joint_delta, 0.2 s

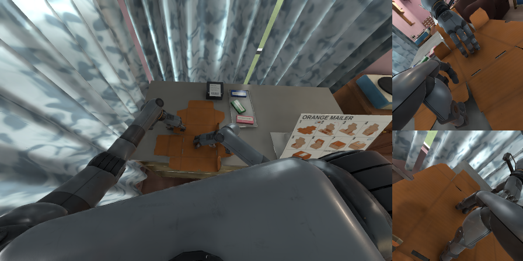R joints -13 29 -27 110 48 -55 -57, 376 -133 796, 9 2 -100, 27 96 4, 94, tips 16 -12 122, 28 98 126, 6 99 124, -17 101 121. L joints 34 9 -34 57 70 -73 -85, 519 4 807, -2 -9 -100, 28 96 -9, 26, tips 18 -17 108, 27 -75 109, 6 -44 75, -13 -40 67. Torso joints 793. Base. Head -14 62. Camera 109 -14 1529, 46 -12 -88, -24 -97 0

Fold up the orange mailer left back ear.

R508498496475508504489497t500504501i500502499m500502501r500500500 L506499492524504489529497t499497499i500500500m500500500r500500499 T498 B500500500
